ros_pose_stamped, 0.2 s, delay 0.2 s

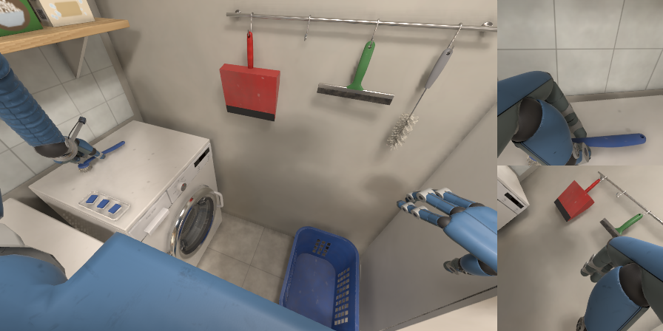R 535 -320 144, 56 7 -82, 57 69 45, 154, tips 26 -17 196, 37 167 198, 7 168 200, -22 168 194. L 506 977 42, 55 4 -83, 8 -100 0, 0, tips 26 -55 198, 30 -91 200, 11 -69 109, -19 -66 96. Camera 94 34 657, 68 27 -68, 37 -93 0
right_pose: {position: {x: 0.5346, y: -0.3203, z: 0.1443}, orientation: {x: 0.363, y: 0.883, z: 0.146, w: 0.260}}
right_gripper: {position: 0.1536}
right_thumb: {thumb_x: 0.0264, thumb_y: -0.0174, thumb_z: 0.1964}
right_index: {index_x: 0.0371, index_y: 0.1671, index_z: 0.1985}
right_middle: {middle_x: 0.0070, middle_y: 0.1679, middle_z: 0.1996}
right_ring: {ring_x: -0.0220, ring_y: 0.1685, ring_z: 0.1937}
left_pose: {position: {x: 0.5059, y: 0.9773, z: 0.0422}, orientation: {x: -0.956, y: -0.037, z: -0.290, w: 0.012}}
left_gripper: {position: 0.0000}
left_thumb: {thumb_x: 0.0256, thumb_y: -0.0547, thumb_z: 0.1978}
left_index: {index_x: 0.0296, index_y: -0.0909, index_z: 0.2003}
left_middle: {middle_x: 0.0109, middle_y: -0.0695, middle_z: 0.1089}
left_ring: {ring_x: -0.0185, ring_y: -0.0655, ring_z: 0.0959}

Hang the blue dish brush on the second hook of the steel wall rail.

right_pose: {position: {x: 0.5343, y: -0.3204, z: 0.1445}, orientation: {x: 0.363, y: 0.883, z: 0.146, w: 0.260}}
right_thumb: {thumb_x: 0.0263, thumb_y: -0.0173, thumb_z: 0.1964}
right_index: {index_x: 0.0371, index_y: 0.1670, index_z: 0.1985}
right_ring: {ring_x: -0.0221, ring_y: 0.1684, ring_z: 0.1937}
left_pose: {position: {x: 0.5183, y: 0.9465, z: 0.0973}, orientation: {x: -0.956, y: -0.031, z: -0.290, w: 0.024}}
left_thumb: {thumb_x: 0.0284, thumb_y: -0.0706, thumb_z: 0.1932}
left_index: {index_x: 0.0325, index_y: -0.0755, index_z: 0.1946}
left_middle: {middle_x: 0.0109, middle_y: -0.0701, middle_z: 0.1025}
left_ring: {ring_x: -0.0185, ring_y: -0.0675, ring_z: 0.0909}
